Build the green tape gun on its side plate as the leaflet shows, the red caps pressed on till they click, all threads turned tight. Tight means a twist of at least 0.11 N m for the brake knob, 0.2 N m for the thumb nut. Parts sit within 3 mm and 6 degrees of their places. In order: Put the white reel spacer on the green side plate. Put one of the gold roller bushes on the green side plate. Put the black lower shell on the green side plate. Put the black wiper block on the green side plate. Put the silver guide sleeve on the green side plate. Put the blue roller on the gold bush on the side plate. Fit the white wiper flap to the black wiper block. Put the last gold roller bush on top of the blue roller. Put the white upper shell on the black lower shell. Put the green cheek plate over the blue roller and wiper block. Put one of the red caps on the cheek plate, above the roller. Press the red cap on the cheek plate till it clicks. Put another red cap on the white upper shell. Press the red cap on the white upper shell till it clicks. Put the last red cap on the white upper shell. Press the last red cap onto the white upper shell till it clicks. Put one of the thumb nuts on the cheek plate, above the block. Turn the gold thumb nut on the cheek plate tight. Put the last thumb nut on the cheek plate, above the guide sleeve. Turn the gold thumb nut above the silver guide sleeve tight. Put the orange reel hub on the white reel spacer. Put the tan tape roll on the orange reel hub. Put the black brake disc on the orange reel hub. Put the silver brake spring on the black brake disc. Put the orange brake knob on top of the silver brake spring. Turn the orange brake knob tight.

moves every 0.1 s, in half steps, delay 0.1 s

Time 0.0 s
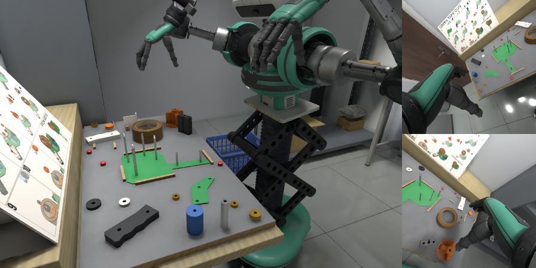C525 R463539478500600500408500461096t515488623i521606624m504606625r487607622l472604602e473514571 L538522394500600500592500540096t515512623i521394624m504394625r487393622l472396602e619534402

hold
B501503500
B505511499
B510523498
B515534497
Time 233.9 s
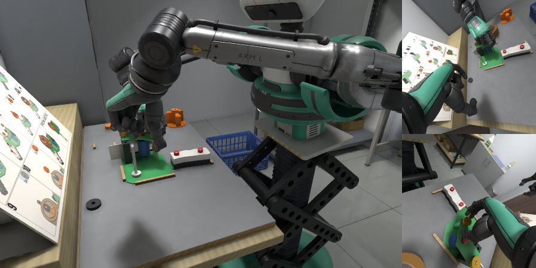C525 R462577427500600499581500442036t515521624i524572625m506572625r490540566l479539560e470530514 L470552363499600500566501425037t515489613i515417614m507456574r490460566l479461560e566516330

R500500496504386500500
R502498496504386500500e505494392
R502500498504386500500e512476403
R500498498502388502500e517452413
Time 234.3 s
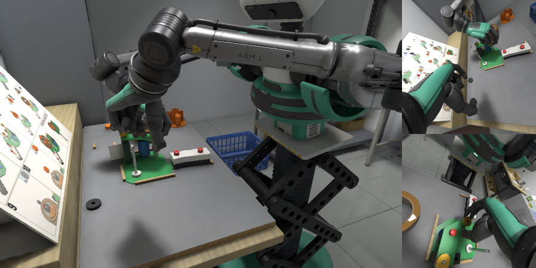C525 R462577427500600499598500521036t515521624i524572625m506572625r490540566l479539560e471528492 L470552363499600500566501425037t515489613i515417614m507456574r490460566l479461560e566516330

R500496498502422502500
R500498500504468502500
R500500502
hold
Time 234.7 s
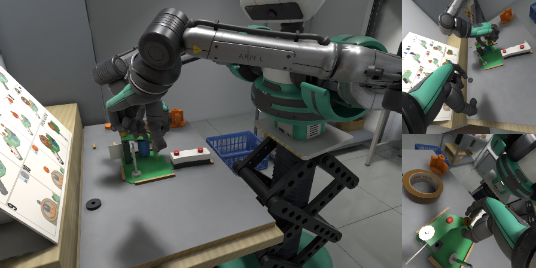C525 R462577426500600500579500562036t515521624i524572625m506572625r490540566l479539560e473524485 L470552363499600500566501425037t515489613i515417614m507456574r490460566l479461560e566515330

hold
hold
R500498500500504500500t500504500i500496500m500495500
R500500500500510500500t500510500i500491500m500490500
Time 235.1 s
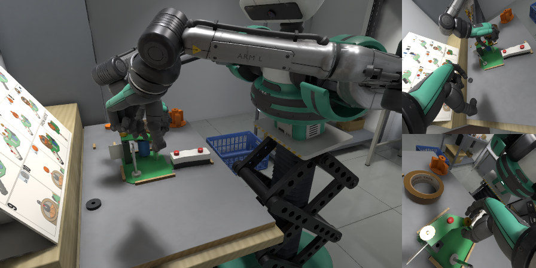C525 R462577426500600501579500562036t515521624i524572625m506572625r490540566l479539560e473524485 L470552363499600500566501425037t515489613i515417614m507456574r490460566l479461560e566515330

R500500502500514500500t500512500i500489500m500488500
R500500500500516500500t501503500i500499500m500498500
R498498500500520500500t501505498i499499499m500497498r500500498l500501498e499494508
R498500500500530500500t502512495i499496498m499494496r500500497l500500497
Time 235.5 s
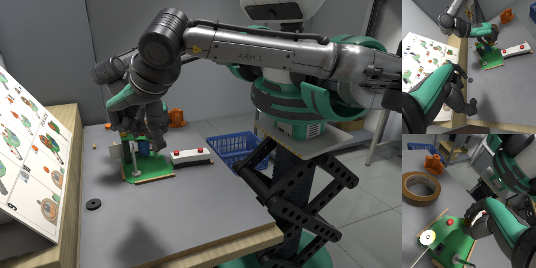C525 R462577427500600501585500553021t515529625i524565625m507566626r490540566l479539560e472524486 L470552363499600500566501425037t515489613i515417614m507456574r490460566l479461560e566515330

R500500500500562502500t502516494i499493497m499491495l501500497
R500500502498594502500i499493498r500500497l501500497e488502573
R500498504498610500500t501515496i499491498m500490497r500500497
R500498504498614498500l500500498e497490602
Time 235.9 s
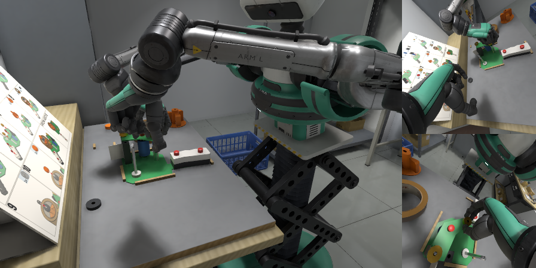C525 R462577427499600501599501513017t516533623i524565624m506565624r490540563l479539556e471524494 L470552363499600500566501425037t515489613i515417614m507456574r490460566l479461560e566515330

R500498502498614498500r500500497l500500498
R500498502498614500500t501515495l500500498
R502498502498614502500e525474603
R502500502498612502500r500501497l500501498
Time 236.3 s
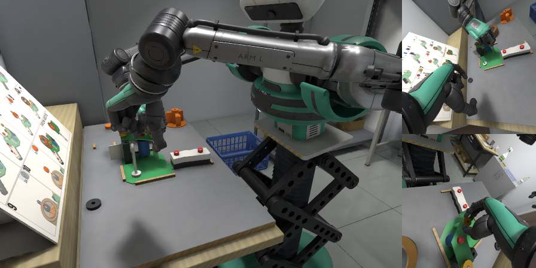C525 R462577427501600501569501427017t515533623i524564625m506565625r491540559l479539553e473520522 L470552363499600500566501425037t515489613i515417614m507456574r490460566l479461560e566516330

R502498500498604500500e535452565
R502498500498594500500
R502498498498584500500
R504498498498574500500r499501499l500501499e530426497
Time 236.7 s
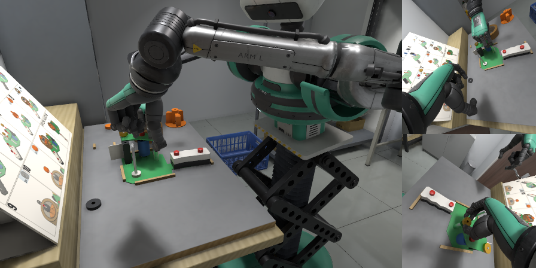C525 R463577427501600501509500400017t515532623i524564625m506565625r491541557l479540552e478512531 L470552363499600500566501425037t515489613i515417614m507456574r490460566l479461560e566515330

R504498498500568500500
R502498498500568500500e518450477
R502498498502572500500t503516495r500502499l500501500e497492486
R502498498500578500500e481522484
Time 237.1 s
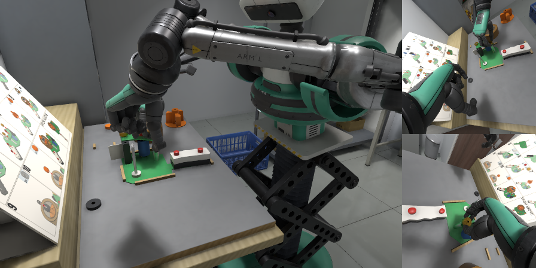C525 R463577427501600499452500412017t514532623i524563625m506565625r490542556l478541551e483499528 L470552363499600500566501425037t515489613i515417614m507456574r490460566l479461560e566515330

R500498498500584500500e477520468
R500498498502596500500
R500498498502608500500e488476403
R500498498502614502500
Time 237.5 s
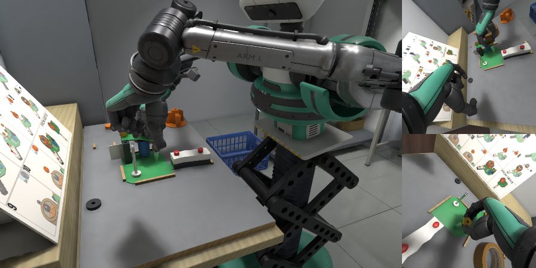C525 R463577427501600499408500460017t515532624i524563625m506564625r490543556l478542551e480499516 L470552363499600500566501425037t515489613i515417614m507456574r490460566l479461560e566515330

R500498498502616500500e498484385
R500498498502616500500
R500498498502616500500e505506396
R500500498502616498500
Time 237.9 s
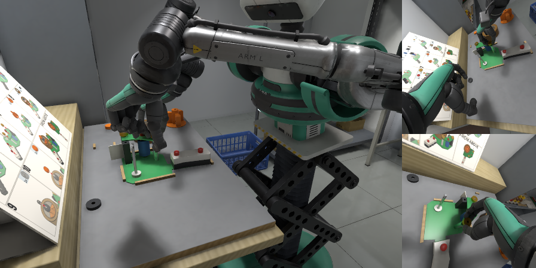C525 R463577427499600498405500532017t514532624i524563625m506564625r490543556l478542551e479498499 L470552363499600500566501425037t515489613i515417614m507456574r490460566l479461560e566515330

R500498498504604498500e509516420
R500498500504562498500
R502498500502522498500t505516494
hold
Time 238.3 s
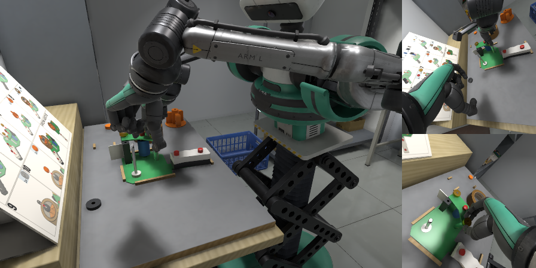C525 R463577426498600500448499585017t514532623i524563625m506564625r490543556l478542551e481500484 L470552363499600500566501425037t515489613i515417614m507456574r490460566l479461560e566516330

hold
hold
hold
Rt502516495i498492497m500492497
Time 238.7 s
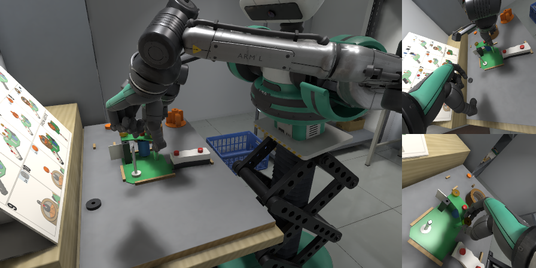C525 R463577427498600500448499585017t516532623i524563625m506564625r490543556l478542551e481501484 L470552363499600500566501425037t515489613i515417614m507456574r490460566l479461560e566516330

hold
hold
R502498500500496500500t502511497i498494498m500494498
R502498500500490500500t501503499i500498499m500498499
R502498500500482500500t500499500i500501500m500501500
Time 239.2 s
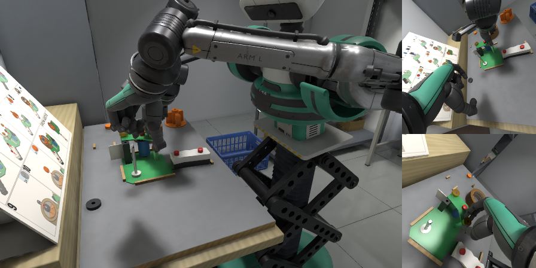C525 R463577427499600500446499584017t516532623i524564625m506564626r490543556l478542551e480500484 L470552363499600500566501425037t515489613i515417614m507456574r490460566l479461560e566516330

R502498500500470500500t500499500m500501500
R502498500498436500500t499498500i500502500m500502500e503478538
R502498502498404500500t499498500i500502500m500502500
R504498504500388500500t499493500i500506500m500506499r500499502l500499501
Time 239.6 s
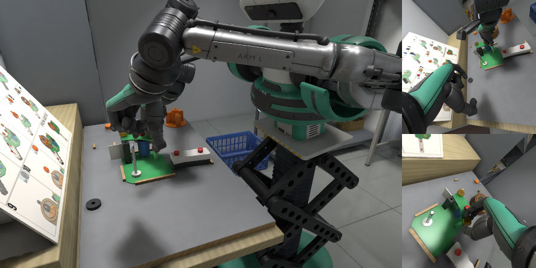C525 R463577427499600500426499567021t516530624i524566625m506567626r490543556l478542551e481498489 L470552363499600500566501425037t515489613i515417614m507456574r490460566l479461560e566516330

R502500504500386500500t499493500r500498504l501498503e497494602
R500500504500384500500t500494501r500496505l501498506
R500500504498384500500m500501500r500498506l500499503e502522617
R502498504498390500500r500499504
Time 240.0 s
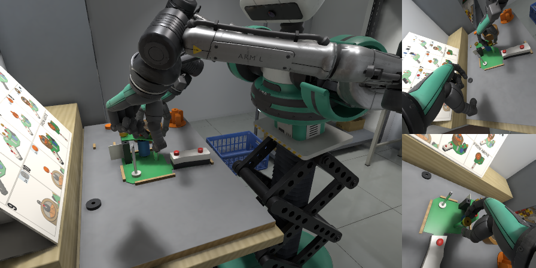C525 R463577427500600500400500490033t515523624i524571625m506572625r490541559l479540554e480497509 L470552363499600500566501425037t515489613i515417614m507456574r490460566l479461560e566516330

R502498504498394500500t500499500l500500502e508536593
R498500502498404500500r500500502
R496500502498416500500r500500502
R496500502498422500500r500500502l500500502
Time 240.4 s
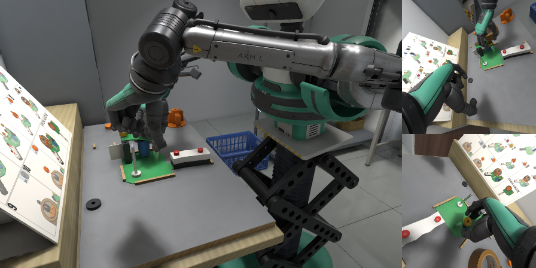C525 R463577427500600500442501418035t515522624i524572625m506572625r490540564l478540557e481505530 L470552363499600500566501425037t515489613i515417614m507456574r490460566l479461560e566515330

R496500502498422500500r500500502e486570527
R496500502498422498500e476594518 Le500500500
R494502503500420498500e474604500
R494502503500408498500l501499501e472592474
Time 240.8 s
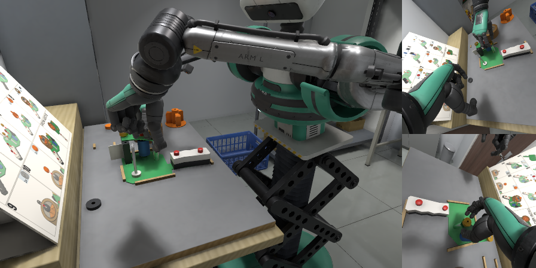C525 R463577427500600500489500401036t515521624i524572625m506572625r490540566l478540559e479517534 L470552363499600500566501425037t515489613i515417614m507456574r490460566l479461560e566516330

R498502502500394498500
R500502498500386498500
R498500496500384498500
R500500496500384498500e479510392
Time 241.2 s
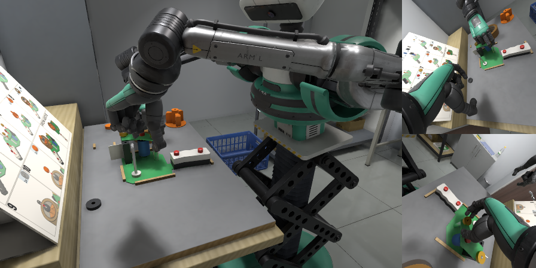C525 R462577428500600501560500420036t515521624i524572625m506572625r490540566l479539560e472531524 L470552363499600500566501425037t515489613i515417614m507456574r490460566l479461560e566515330

R500500496500384500500e488490387
R500498496502384500500
R502500496504384500500e505484390
R504500496502384502500e512456401
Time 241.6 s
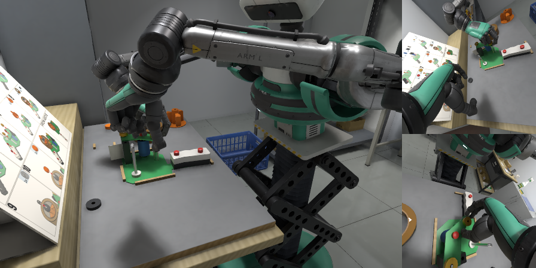C525 R462577427501600500600499503036t515521624i524572625m506572625r490540566l479539560e470531495 L470552363499600500566501425037t515489613i515417614m507456574r490460566l479461560e566515330

R500498496502388502500e521436416
R500496500504426502500
R500498502504472502500
hold
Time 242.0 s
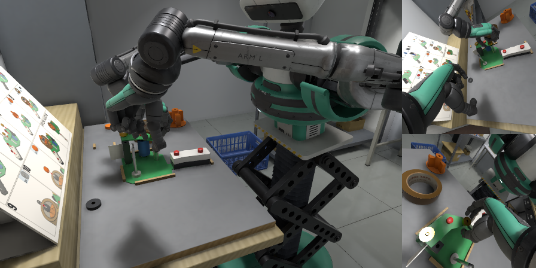C525 R463577426500600501578500563036t515521624i524572625m506572625r490540566l479539560e473523484 L470552363499600500566501425037t515489613i515417614m507456574r490460566l479461560e566515330

hold
hold
hold
R502498500500504500500t500505500i500496500m500496500
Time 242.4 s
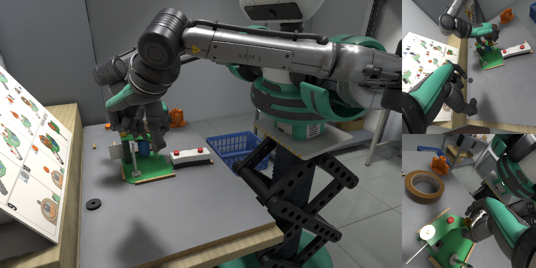C525 R462577427500600501578500563036t515521624i524572625m506572625r490540566l479539560e473523484 L470552363499600500566501425037t515489613i515417614m507456574r490460566l479461560e566515330

R500498500500510500500t500510500i500491500m500490500e500494502
R498500500500514500500t500512500i500489500m500489500
R498500500500516502500t500502500i499500500m501500500
R500500500500520500500t500505498i499499499m500498498r500501498l500500499
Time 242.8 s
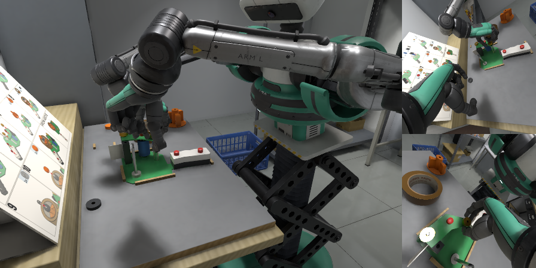C525 R462577426500600501582500558021t515529624i524565625m506566626r490540566l479539560e473523485 L470552363499600500566501425037t515489613i515417614m507456574r490460566l479461560e566516330

R500500500500530500500t501511496i498495498m500494497r500500497l500500497
R500500500500562500500t501514495l501500497e493500540
R500498502500594500500t501509498i499495499m500496499r500500497
R500498504498610500500t501511497i499493498m500495498r500500497l501501497e490498593
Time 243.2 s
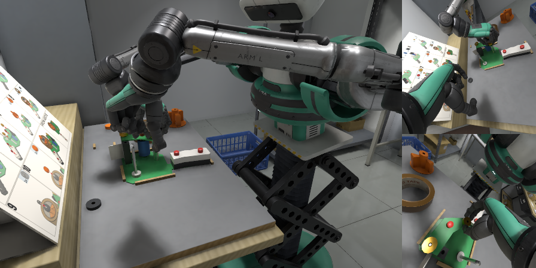C525 R462577426499600502594500534018t515532623i524566625m506565624r490540564l479539557e472523489 L470552363499600500566501425037t515489613i515417614m507456574r490460566l479461560e566515330

R500500504498614500500t501512497i499491498m500493498
R500498502498614500500t502515495r500500497e507488611
R502498502498614500500i499491498m500492498r500500497l500500498
R502500502498616500500i498491497m500492497l500500498e525470603
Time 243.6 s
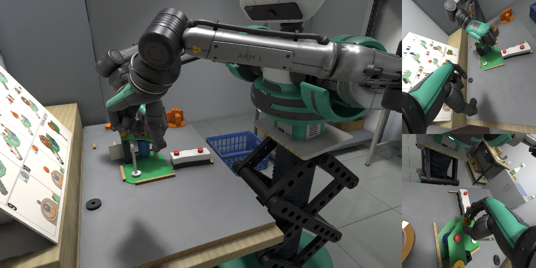C525 R462577427500600502589500454017t514532623i524565625m506564625r491540561l479540555e471522510 L470552363499600500566501425037t515489613i515417614m507456574r490460566l479461560e566515330

R502500502498614500500t503516495r500501497l500500498
R502498500498604502500l500501498e535452565
R504498500498592502500
R504498500498582500500e535426515
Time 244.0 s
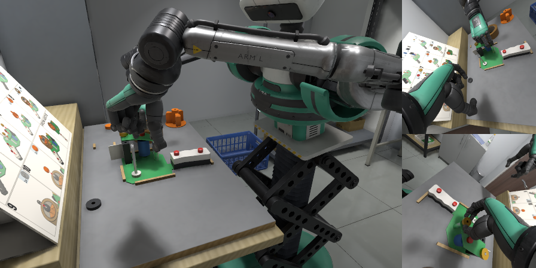C525 R463577427501600501518500402017t515532624i524565625m506564625r491541557l479540552e479511530 L470552363499600500566501425037t515489613i515417614m507456574r490460566l479461560e566515330

R504498498498572500500m500493498r499501499l500501499
R504498498500564500500
R504498498502562500500
R504498498502562500500m499493497r500502500e523446464
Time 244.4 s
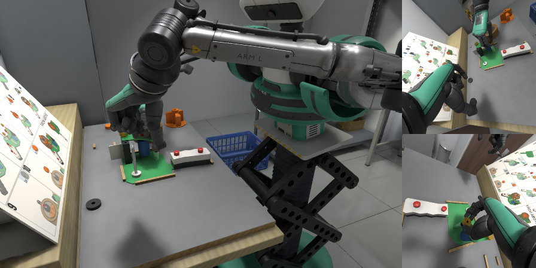C525 R463577427501600499472500404017t515532624i524564625m506564625r490541556l478542551e484498528 L470552363499600500566501425037t515489613i515417614m507456574r490460566l479461560e566515330

R504498498502564500500e500490482
R502498498500568502500e481520488
R502498498500576502500e476522472
R502498496502592500500
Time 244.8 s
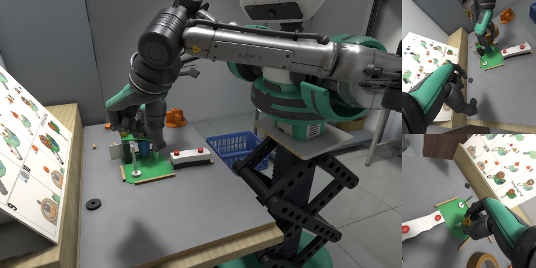C525 R463577427501600499431500428017t514532624i524564625m505564625r490543556l478542551e485493523 L470552363499600500566501425037t515489613i515417614m507456574r490460566l479461560e566515330

R502498496502608500500e496476401
R500498496502614502500
R500498496504614502500e506486382
R500498496504614500500
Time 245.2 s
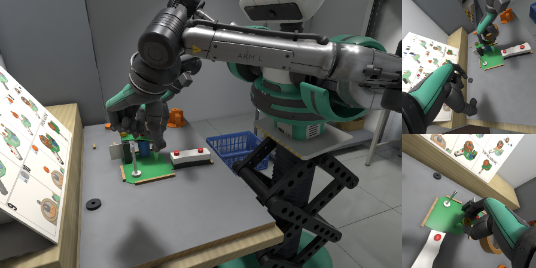C525 R463577427500600498400500504017t515532624i524564625m505564625r490543556l478542551e484491501 L470552363499600500566501425037t515489613i515417614m507456574r490460566l479461560e566515330

R498498496502616500500e490532407
R498498498502616500500
R500498500502598500500
R500498498502554500500
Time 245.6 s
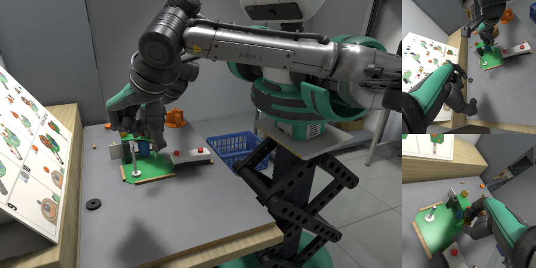C525 R463577427498600499436500577017t515532624i524564625m505564625r490543556l478542551e482497484 L470552363499600500566501425037t515489613i515417614m507456574r490460566l479461560e566515330

hold
R502498500
hold
R502498500502498498500t502509497i499495498m500496498
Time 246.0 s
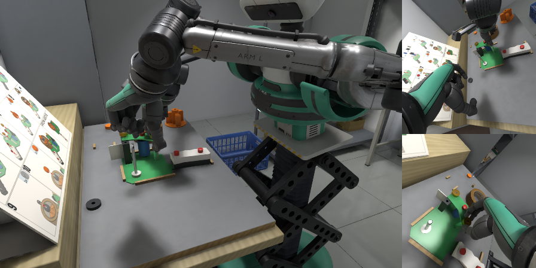C525 R463577426498600499448499585017t515532624i524564625m505564625r490543556l478542551e482498483 L470552363499600500566501425037t515489613i515417614m507456574r490460566l479461560e566515330

R500498500500494498500t500502500i500499500m500499500
R500498500500486500500t499499500i500501500m500501500
R502498500500478500500t499498500i500501500m500502500
R502500500500462500500t500498500i500502500m500502500
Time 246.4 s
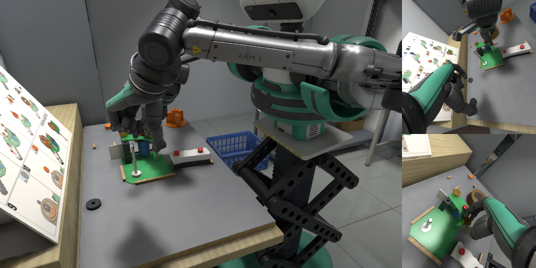C525 R463577426499600500444499583019t515531624i524566625m505565625r490543556l478542551e482498484 L470552363499600500566501425037t515489613i515417614m507456574r490460566l479461560e566515330

R502500502500428500500t500498500i500502500m500503500e502478546
R502498502500398500500t500493500i500506500m500506500r500498502l500499502
R502498504500386500500t500493500i500505500m501505500r500498504l500499503e498482594
R502498504498384500500t500494500i500503500r500497504l501498506
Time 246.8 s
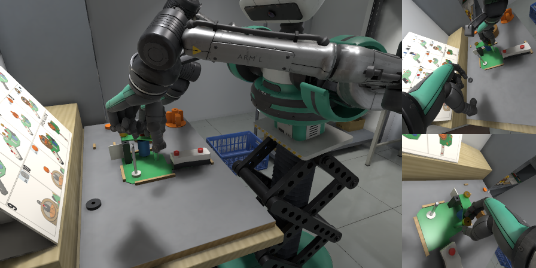C525 R463577427499600500411499546026t515528624i524569625m505569625r490543557l478541551e482495493 L470552363499600500566501425037t515489613i515417614m507456574r490460566l479461560e566516330

R502498504498384500500r500499506l500500504e498510614
R502500504500386500500l500499502
R500500502500390500500r500500504l500500502e503534605
R500502504498396500500
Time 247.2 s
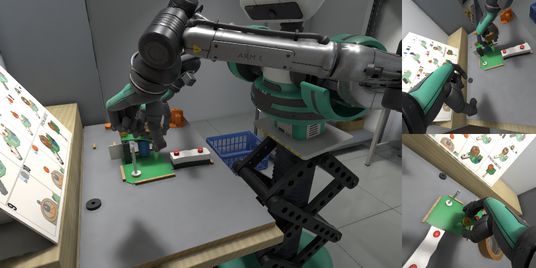C525 R463577427500600500407500463035t514522624i524572625m506572625r490540563l478540556e481496516 L470552363499600500566501425037t515489613i515417614m507456574r490460566l479461560e566515330

R498500504496410500500r500500502e506532567
R496498502498422500500l500500502
R496498500498426500500e487560533
R496500502498424498500e477594534
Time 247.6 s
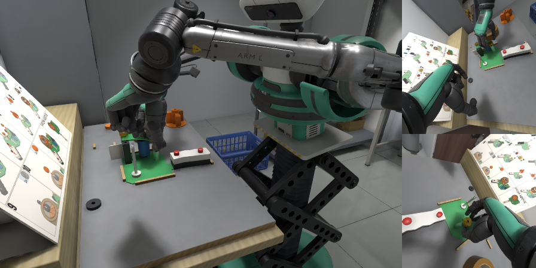C525 R463577427500600501458500409035t514522624i524572625m506572625r490540566l478540558e481507532 L470552363499600500566501425037t515489613i515417614m507456574r490460566l479461560e566515330

R494502503500422498500l501499501e474602518 Le500500500
R494502503500418498500
R496502502500410498500
R498498500500400498500
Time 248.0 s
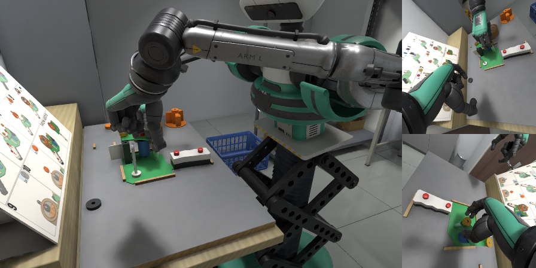C525 R463577428501600501508501400035t514522624i524572625m506572625r490540566l479539560e477521533 L470552363499600500566501425037t515489613i515417614m507456574r490460566l479461560e566515330

R500500498500392498500
R498500498500386500500e472522403
R498500496500384500500
R500500496500384500500e486506384
